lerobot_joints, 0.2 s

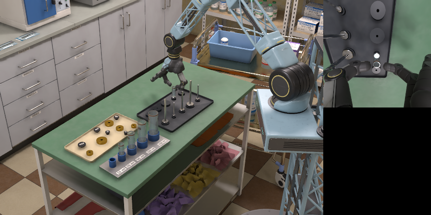R joints 49 48 6 97 -8 35 -2, 555 -493 83, 0 0 -100, 80 -60 0, 30, tips 0 -28 158, 30 124 157, 0 26 160, -30 124 157. Torso joints 626. Camera 464 1643 1300, 6 -84 -53, -100 -7 0
{"j1.pos": 49.5, "j2.pos": 47.6, "j3.pos": 6.4, "j4.pos": 97.4, "j5.pos": -8.1, "j6.pos": 35.2, "j7.pos": -1.9, "grip.pos": 20, "thumb_x.pos": 0.0, "thumb_y.pos": -28.1, "thumb_z.pos": 157.9, "index_x.pos": 30.3, "index_y.pos": 124.5, "index_z.pos": 157.2, "middle_x.pos": 0.0, "middle_y.pos": 25.7, "middle_z.pos": 159.7, "ring_x.pos": -30.3, "ring_y.pos": 124.5, "ring_z.pos": 157.2, "t1.pos": 626.1}

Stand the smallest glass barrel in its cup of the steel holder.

{"j1.pos": 49.5, "j2.pos": 47.6, "j3.pos": 6.4, "j4.pos": 97.4, "j5.pos": -8.1, "j6.pos": 35.2, "j7.pos": -1.9, "grip.pos": 14, "thumb_x.pos": 0.0, "thumb_y.pos": -23.1, "thumb_z.pos": 157.9, "index_x.pos": 30.3, "index_y.pos": 124.4, "index_z.pos": 157.6, "middle_x.pos": 0.0, "middle_y.pos": 20.7, "middle_z.pos": 159.7, "ring_x.pos": -30.3, "ring_y.pos": 124.4, "ring_z.pos": 157.6, "t1.pos": 626.2}
